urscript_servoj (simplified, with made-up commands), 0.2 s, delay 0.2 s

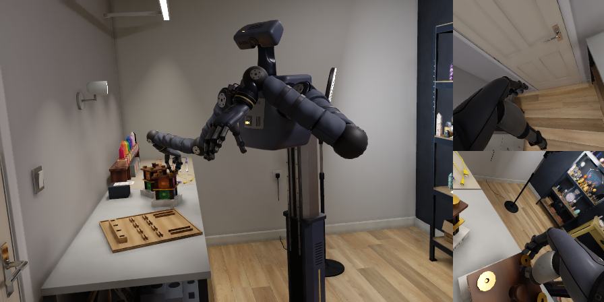R joints 5 45 60 58 -21 -113 103, 120 -770 179, -1 0 -100, -100 -1 1, 18, tips 15 30 124, 24 63 125, 6 62 125, -10 43 56, -22 42 51. L joints 40 64 -13 129 64 -100 40, 457 319 436, 0 0 -100, -100 0 0, 96, tips 15 12 123, 21 -106 124, 4 -106 125, -13 -107 122, -28 -104 102. Torso joints 910. Base. Camera 1071 1307 625, -52 -84 -16, -84 54 -6
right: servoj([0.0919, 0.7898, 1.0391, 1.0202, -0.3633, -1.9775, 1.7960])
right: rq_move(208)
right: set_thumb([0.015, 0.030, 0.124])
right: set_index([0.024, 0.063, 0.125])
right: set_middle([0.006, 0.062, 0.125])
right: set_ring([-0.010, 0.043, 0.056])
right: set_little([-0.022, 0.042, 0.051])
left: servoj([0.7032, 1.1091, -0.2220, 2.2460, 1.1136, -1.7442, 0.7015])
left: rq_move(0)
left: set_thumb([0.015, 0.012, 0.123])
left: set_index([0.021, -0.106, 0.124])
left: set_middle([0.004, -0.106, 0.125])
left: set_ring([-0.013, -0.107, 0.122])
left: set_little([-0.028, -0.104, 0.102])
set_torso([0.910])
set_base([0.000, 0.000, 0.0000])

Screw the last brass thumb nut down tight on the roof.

right: servoj([0.0730, 0.7825, 1.0323, 1.0438, -0.3527, -1.9679, 1.7494])
right: rq_move(189)
right: set_thumb([0.015, 0.026, 0.125])
right: set_index([0.024, 0.068, 0.126])
right: set_middle([0.006, 0.067, 0.125])
right: set_ring([-0.010, 0.043, 0.055])
right: set_little([-0.021, 0.042, 0.051])
left: servoj([0.7043, 1.1083, -0.2229, 2.2457, 1.1132, -1.7448, 0.7014])
